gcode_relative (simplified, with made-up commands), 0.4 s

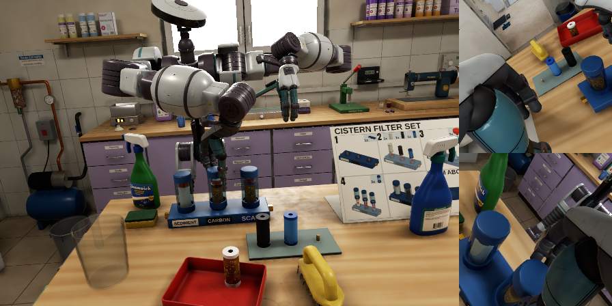R 667 117 167, 0 -1 -100, -88 -48 0, 50, tips 22 22 153, 30 95 155, 5 91 154. L 507 369 295, 0 -1 -100, -100 -2 0, 46, tips 21 -25 153, 30 -91 155, 6 -91 154. Base. Camera 1613 166 522, -95 0 -31, 2 100 -7

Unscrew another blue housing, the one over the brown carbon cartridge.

T1 G91 G1 X-1.1 Y-1.0 Z0.5 A0.2 B0.2 C-13.9 S54.7
T1 M100 (thumb) -0.5 -6.9 0.5
T1 M100 (index) 0.1 5.8 0.6
T1 M100 (middle) -0.2 4.2 0.7
T2 G91 G1 X0.0 Y0.0 Z0.0 A0.0 B0.0 C0.0 S45.8
